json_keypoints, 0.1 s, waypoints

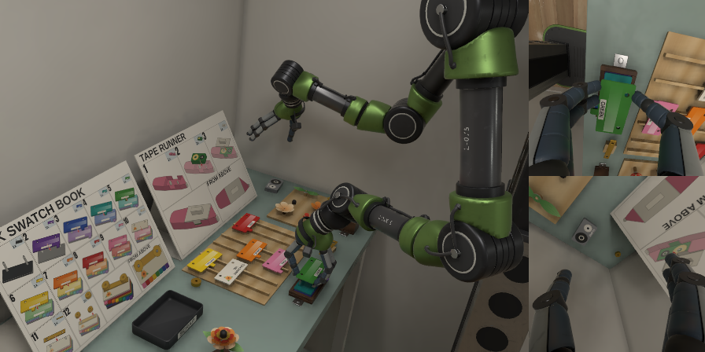R 617 -268 1032, 43 -4 -90, 53 82 22, 126, tips 0 -75 146, 12 74 147, -12 74 147. L 308 119 882, 0 0 -100, 100 9 0, 41, tips 0 29 145, 12 -29 146, -12 -31 146. Base. Camera -7 1119 1675, 37 -81 -46, -88 -46 9
{"right": {"points": [564.7, -263.2, 1139.8, 578.2, -328.1, 1015.9, 655.1, -208.0, 1047.5], "thumb": [0.0, -74.9, 145.6], "index": [11.5, 73.7, 146.7], "middle": [-11.5, 73.7, 146.7]}, "left": {"points": [307.2, 118.5, 1002.3, 338.3, 121.7, 882.5, 277.1, 116.3, 882.2], "thumb": [0.0, 28.9, 144.8], "index": [11.5, -28.6, 146.5], "middle": [-11.5, -30.8, 146.2]}, "base": [0.0, 0.0, 0.000]}

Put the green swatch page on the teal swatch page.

{"right": {"points": [564.0, -263.6, 1139.6, 577.7, -327.7, 1015.3, 655.6, -208.6, 1048.3], "thumb": [0.0, -74.8, 145.6], "index": [11.5, 73.6, 146.8], "middle": [-11.5, 73.6, 146.8]}, "left": {"points": [307.0, 118.5, 996.8, 331.6, 120.8, 876.9, 284.2, 116.2, 876.6], "thumb": [0.0, 18.9, 142.6], "index": [11.5, -19.9, 144.4], "middle": [-11.5, -22.4, 144.7]}, "base": [0.5, -0.8, 0.000]}
